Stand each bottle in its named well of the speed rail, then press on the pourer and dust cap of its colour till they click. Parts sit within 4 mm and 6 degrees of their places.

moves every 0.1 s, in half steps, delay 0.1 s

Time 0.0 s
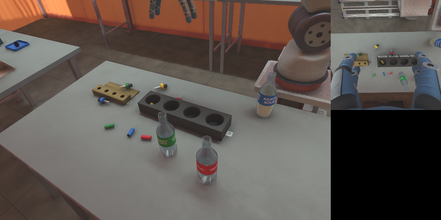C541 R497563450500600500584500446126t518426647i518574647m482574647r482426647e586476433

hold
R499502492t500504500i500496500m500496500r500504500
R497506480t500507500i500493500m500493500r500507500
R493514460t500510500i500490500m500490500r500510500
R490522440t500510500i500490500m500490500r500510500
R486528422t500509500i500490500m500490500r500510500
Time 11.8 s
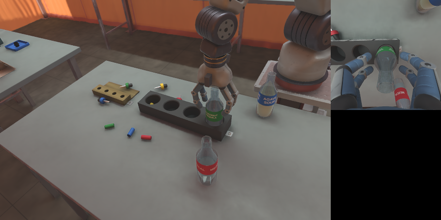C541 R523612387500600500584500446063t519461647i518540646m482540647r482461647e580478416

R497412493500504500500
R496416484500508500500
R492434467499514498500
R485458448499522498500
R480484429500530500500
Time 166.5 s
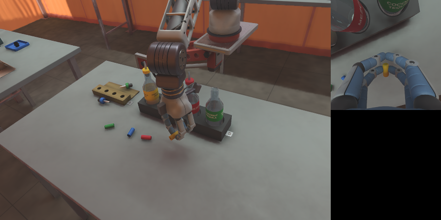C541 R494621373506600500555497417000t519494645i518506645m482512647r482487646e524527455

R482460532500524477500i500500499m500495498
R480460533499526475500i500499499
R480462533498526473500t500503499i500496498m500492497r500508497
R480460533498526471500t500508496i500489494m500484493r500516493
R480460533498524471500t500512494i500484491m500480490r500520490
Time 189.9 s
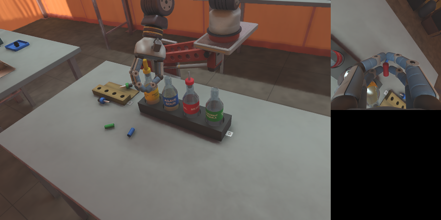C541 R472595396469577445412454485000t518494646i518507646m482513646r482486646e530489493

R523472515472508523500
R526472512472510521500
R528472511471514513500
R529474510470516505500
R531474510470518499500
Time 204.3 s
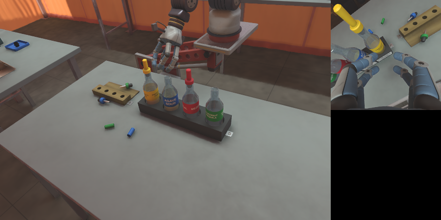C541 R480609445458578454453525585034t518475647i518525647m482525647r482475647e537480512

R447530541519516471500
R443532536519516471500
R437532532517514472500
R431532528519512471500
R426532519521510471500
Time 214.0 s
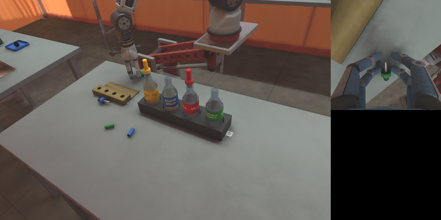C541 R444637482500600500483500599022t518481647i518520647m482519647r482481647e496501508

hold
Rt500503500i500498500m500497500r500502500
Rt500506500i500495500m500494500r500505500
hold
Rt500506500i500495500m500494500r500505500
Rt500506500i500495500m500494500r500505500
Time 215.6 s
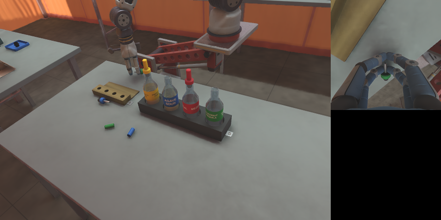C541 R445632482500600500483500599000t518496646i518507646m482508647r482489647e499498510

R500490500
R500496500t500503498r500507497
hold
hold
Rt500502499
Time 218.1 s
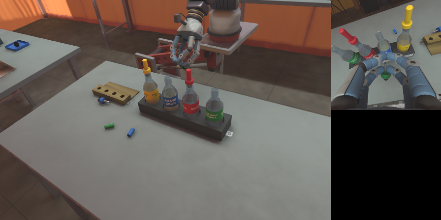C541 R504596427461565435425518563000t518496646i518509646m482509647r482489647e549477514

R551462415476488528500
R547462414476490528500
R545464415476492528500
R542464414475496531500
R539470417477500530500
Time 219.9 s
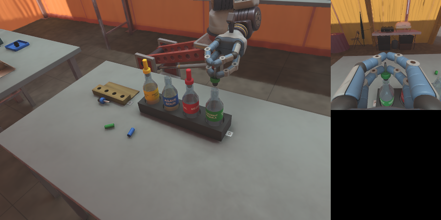C541 R524582388447516416416501554000t518496646i518509646m482509647r482489647e558489485

R502512499497500503500
R502520499497500503500
R500520500497502503500
R500522500
R500520500
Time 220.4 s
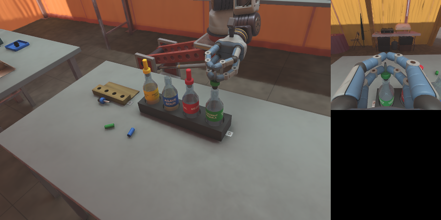C541 R524585388446513416416500554000t518496646i518509646m482509647r482489647e558492480

R500516500
R500512500
R500506500
hold
hold
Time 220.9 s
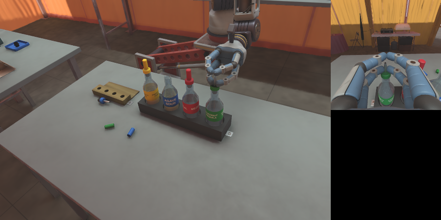C541 R524589388446512417416500554000t518496646i518509646m482509647r482489647e558495477

R500506500
R500512500
R500518500
R500524500
R501528502
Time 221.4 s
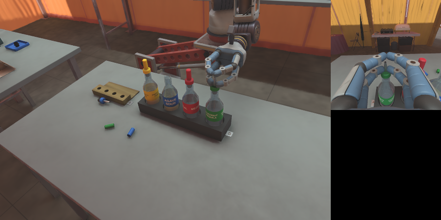C541 R524590388446511417416500554000t518496646i518509646m482509647r482489647e558496475

R501532502
hold
hold
R500524500t500502499
R500516500
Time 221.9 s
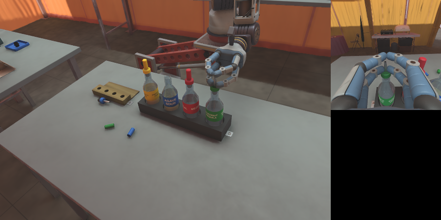C541 R524590388446510416416501554000t518496646i518509646m482509647r482489647e558497474

R501506502
R501496502
R500488500
R500484500
R500486500
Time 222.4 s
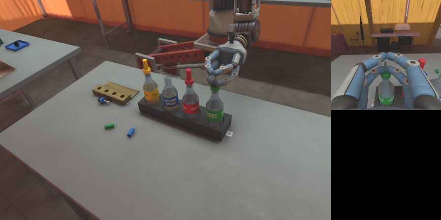C541 R524589388446512417416500554000t518496646i518509646m482509647r482489647e558495477

hold
hold
hold
R500502500
R500504500
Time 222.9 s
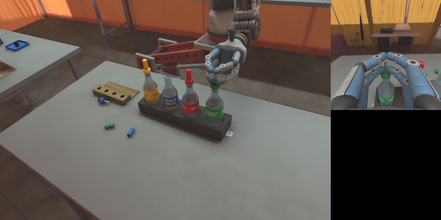C541 R524588388446512417416500554000t518496646i518509646m482509647r482489647e558494478

R500506500
R500506500
Rt500498500i500500499m500497498r500503499
Rt500490500i500507500m500505499r500497499
Rt500485500i500512500m500510499r500492499
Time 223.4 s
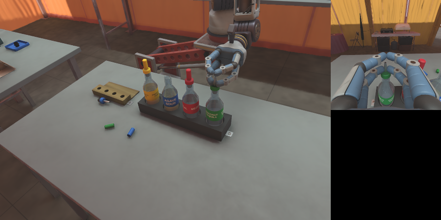C541 R524589388446512417416500554000t518494646i518509646m482509647r482489647e558495477

Rt500487500i500511501m500511499r500492499
Rm500508500r500494500
Rm500503500
Ri500501500
Rt500501500i500499500
Ri500499500
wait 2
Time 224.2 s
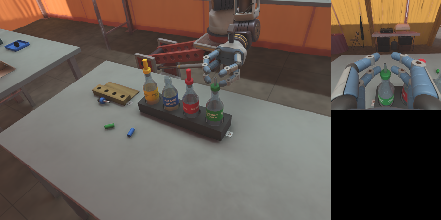C541 R524589388446512417416500554023t518481646i518520647m482519646r482481646e558495477

R500486500
R497470499
R487452500500500496500
R475446501503500490500t500498500i500502500m500502500r500498500
R455452504504502482500
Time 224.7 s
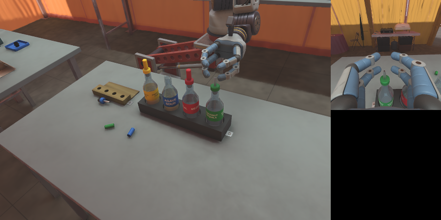C541 R522582388446514417416501554023t518481646i518519647m482519646r482481646e558491482

R436468507505504474500
R422484508507506467500
R415496508508506465500
R414506509510506464500
R414510509512506463500
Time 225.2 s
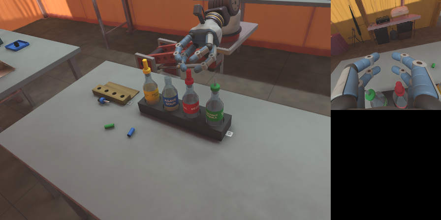C541 R501577390450535421422522559026t518479646i518521647m482521646r482479646e548483498

R415518508515508465500
R418522509517508466500
R420526509520508467500
R422528508522508468500
R424532507523506470500
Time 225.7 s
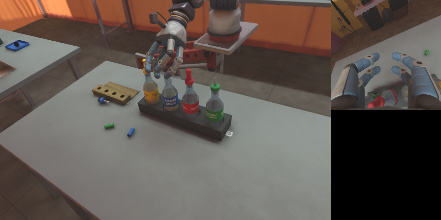C541 R482583392458559431434533568026t518479646i518521647m482521646r482479646e540484499

R426534508523506470500
R427538506523504470500
R429540505523504470500
R429544505525506469500
R430546507526508471500
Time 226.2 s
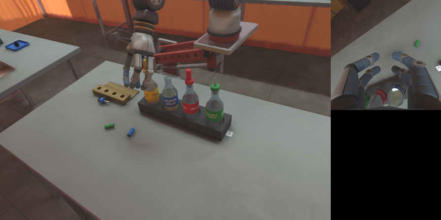C541 R463593394475581448447534578026t518479646i518521647m482521646r482479646e526491493

R429550505526510473500
R429554505527512475500
R429558505526512479500
R430560507527512481500
R434560506526514484500
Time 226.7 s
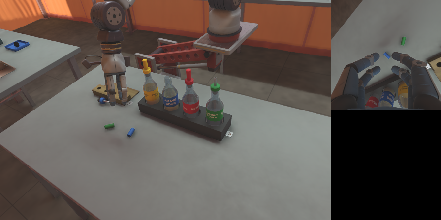C541 R444607396491595471462523590026t518479646i518521647m482521646r482479646e508508481

R436562505525514486500
R441560503522514490500
R445558501521512492500
R452552503518512496500
R461546504515512499500
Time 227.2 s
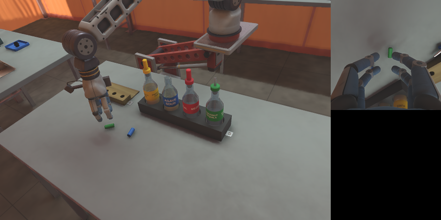C541 R428623398500600493475506597026t518479646i518521647m482521646r482479646e493537470

R472532504509508501500
R484520502506504500500
R492508501503502501500
hold
hold
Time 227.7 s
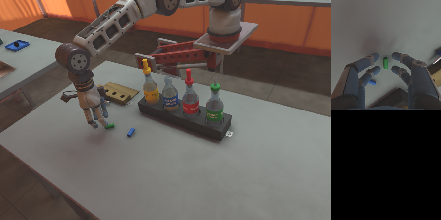C541 R423630399500600500481500598026t518479646i518521647m482521646r482479646e488554466

hold
hold
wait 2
R500514500
R500528500
R502538499
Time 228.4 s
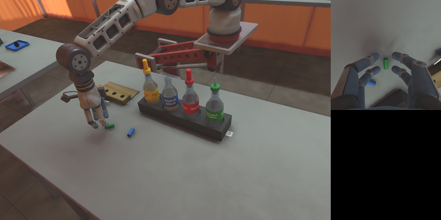C541 R423632399500600500481500598026t518479646i518521647m482521646r482479646e488553466

R502538499
R500530500
R500516500
R500504500
hold
R500504500t500501500i500499500m500499500r500501500
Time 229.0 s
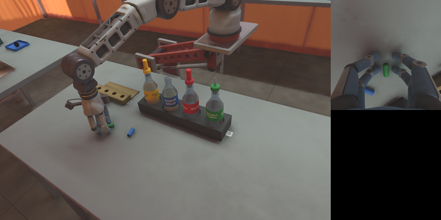C541 R423638399499600500481500598026t518479646i518521646m482521646r482479646e487557465

Rt500504500i500496500m500496500r500504500
hold
Rt500504500i500496500r500504500
Rt500504500i500496500m500496500r500504500
Rt500504500i500496500r500504500
Rt500504501i500496501m500496501r500504501
Rt500504501i500496501m500496501r500504501
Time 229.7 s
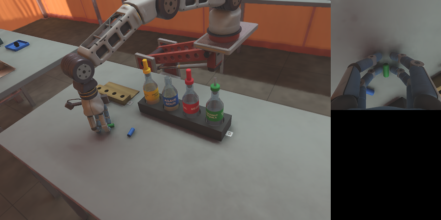C541 R423638399499600500481500598014t518485646i518516646m482516646r482484646e487557465

Rt500504500i500496500m500496500r500504500
Rt500506500i500494500m500499500r500501500
Rt500506500i500494500
Rt500505500i500495500
R500504500t500501500m500499500r500501500
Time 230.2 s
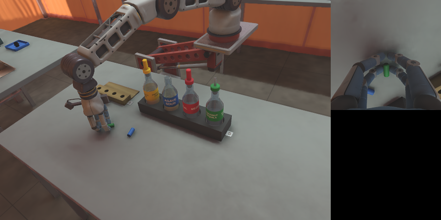C541 R423638399500600500481500598001t518493647i518509647m482515647r482486647e487557465

R502496499t500505497i500492496m500491497r500509497
R502488499t500510494i500485492m500484493r500516493
R500472500t500513493i500481489m500479490r500521490
R498464501
R500466500i500483491
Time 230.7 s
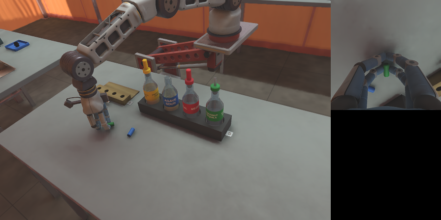C541 R423635399500600500481500598000t518495646i518506646m482513646r482488646e487555466

R500476500i500483491
hold
R500496500
Rt500506497i500491496m500490496r500510496
Rt500500499i500498499m500496499r500504499
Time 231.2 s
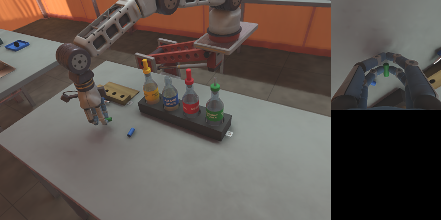C541 R423630399500600500481500598000t518495646i518506646m482513646r482488646e488553466

Ri500499499
Rr500505498
hold
R504494499
R512486498497498499500
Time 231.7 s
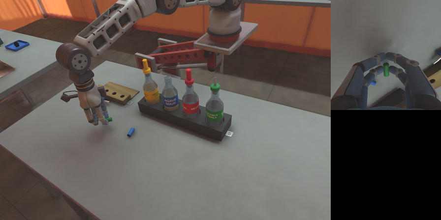C541 R423630399500600500481500598000t518494645i518507646m482514647r482487647e488553466

R522472496492494501500
R531462497488490502500
R542450497484488504500i500497499
R548446497482488504500
R554440497480488510500
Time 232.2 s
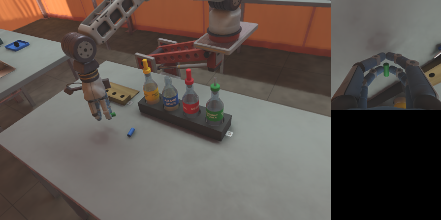C541 R430622398499600492475508596000t518494645i518507646m482514647r482487647e493536470

R558442495477488513500
R563440496475488514500
R565442497474488516500
R567442496473488519500t500502499
R567444496474488522500
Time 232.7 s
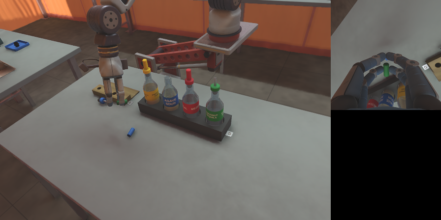C541 R445606396489595470462524589000t518494645i518507646m482514647r482487647e508509480

R567448496475490524500i500497499
R567450496476492526500t500503500i500496499
R565454497476494528500
R564458495476494528500
R566460494476496528500
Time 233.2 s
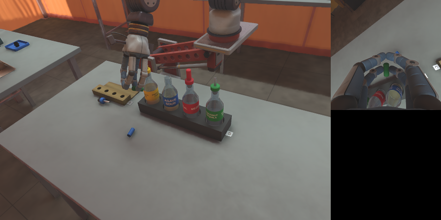C541 R463592394472580447448533578000t518494646i518507646m482514647r482487647e526491492

R568462494476496528500
R572464492478494527500
R572466492478494527500
R574468492479494529500
R576472491480492531500
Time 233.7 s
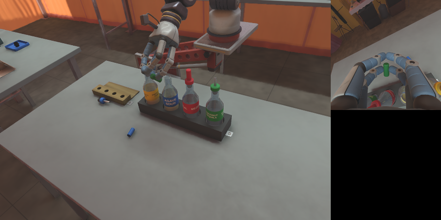C541 R481582393457558431436534568000t518494646i518507646m482514647r482487647e539484500

R576476493482492532500
R578480492485492533500i500497498
R580482491485494533500
R582486491487494533500
R585492492489494534500t500502499
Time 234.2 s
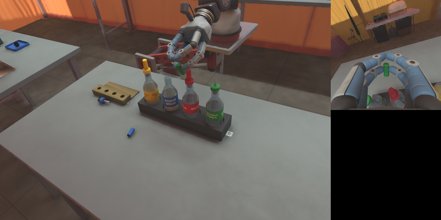C541 R504574390448529420422522558000t518495646i518508646m482514647r482487647e550483497

R585498492490494536500i500496499
R576506493491496533500
R562512494493498526500
R541516495496498517500
R523514498497498510500
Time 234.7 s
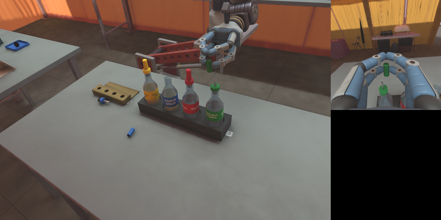C541 R522574389446509416416504555000t518494646i518507646m482514647r482487647e557487488

R510508498
hold
hold
hold
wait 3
R501506502497500503500
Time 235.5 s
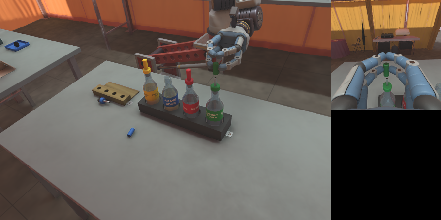C541 R525576388446506416416501554000t518494646i518507646m482514647r482487647e559489485

R501514502
R501520502497502503500
R499518503495502504500
R501522502
R498522501
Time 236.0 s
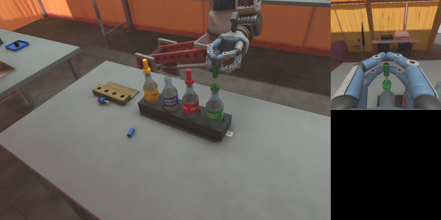C541 R525580389446502416416500554000t518494646i518507646m482514647r482487647e559493479

R500524500
R500524500
R500520500
R500514500
R500506500
